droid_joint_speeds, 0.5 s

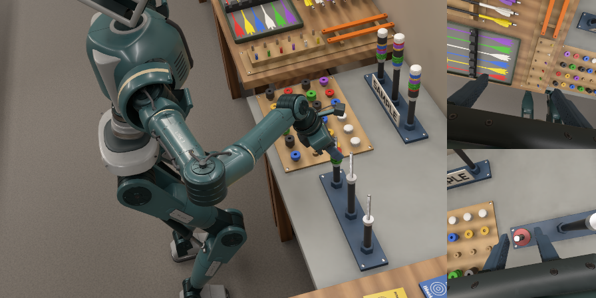R joints 109 80 -114 122 -110 63 47, 460 -347 937, 48 1 -88, 0 -100 -1, 44. L joints 136 38 -123 69 -57 102 -156, 507 303 1176, 0 0 -100, 0 -100 0, 110. Torso joints 359. Base. Camera 139 -1327 2049, 3 70 -72, 97 -20 -16

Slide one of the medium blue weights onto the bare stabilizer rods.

[0.01, 0.16, 0.03, 0.21, -0.04, 0.09, 0.04, 0.60, 0.00, 0.00, 0.00, 0.00, 0.00, 0.00, 0.00, 0.00, 0.000, 0.000, 0.000, 0.000]
